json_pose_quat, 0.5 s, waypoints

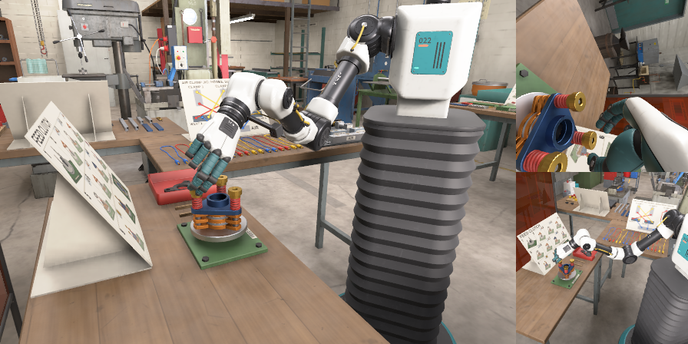R 616 -399 139, 32 -52 -79, 86 52 0, 39, tips 15 20 124, 24 74 125, 6 74 125, -10 40 66, -22 40 58. Base. Camera 1135 -44 373, -87 -38 -33, -40 92 1
{"arm": {"position": [0.616, -0.399, 0.139], "rotation": [0.284, 0.464, 0.824, -0.158], "gripper": 0.039, "thumb": [0.015, 0.020, 0.124], "index": [0.024, 0.074, 0.125], "middle": [0.006, 0.074, 0.125], "ring": [-0.010, 0.040, 0.066], "little": [-0.022, 0.040, 0.058]}, "base": [0.000, 0.000, 0.000]}

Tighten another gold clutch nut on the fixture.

{"arm": {"position": [0.610, -0.385, 0.165], "rotation": [0.305, 0.338, 0.883, -0.115], "ring": [-0.010, 0.040, 0.065], "little": [-0.021, 0.039, 0.060]}}
